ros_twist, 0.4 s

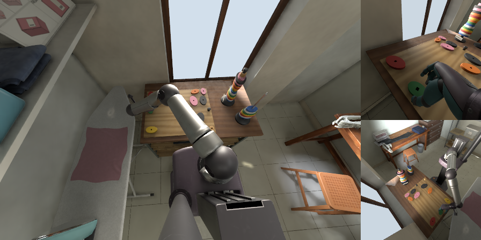R 588 376 868, 38 19 -91, 45 -89 0, 41, tips 15 8 124, 15 85 126, 6 44 74, -10 40 66, -21 39 59. Base. Camera 6 151 1713, 46 -3 -89, -7 -100 0

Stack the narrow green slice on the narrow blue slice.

twist: {linear: {x: 0.000, y: -0.001, z: -0.081}, angular: {x: 0.00, y: 0.00, z: 0.03}}
gripper: {position: 0.042}
thumb: {thumb_x: 0.000, thumb_y: 0.000, thumb_z: 0.000}
index: {index_x: 0.000, index_y: 0.000, index_z: 0.000}
middle: {middle_x: 0.000, middle_y: 0.000, middle_z: 0.000}
ring: {ring_x: 0.000, ring_y: 0.000, ring_z: 0.000}
little: {little_x: 0.000, little_y: 0.000, little_z: 0.000}
cmd_vel: {linear: {x: 0.000, y: 0.000}, angular: {z: 0.000}}
